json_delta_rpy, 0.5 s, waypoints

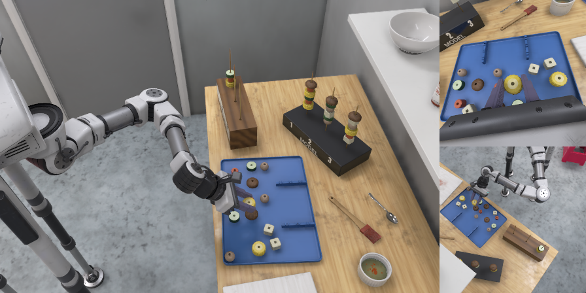R 652 -310 82, 65 -28 -71, -40 -92 0, 35. Base. Camera 277 -837 1044, 33 58 -74, 84 -54 -5

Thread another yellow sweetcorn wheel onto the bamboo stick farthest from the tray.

{"arm": {"position": {"x": 44.3, "y": 107.0, "z": 51.4}, "rotation": {"roll": 0.1, "pitch": 0.0, "yaw": 0.1}, "grip": 0.28}, "base": {"forward": 0.1, "left": 0.0, "turn_left": 0.0}}
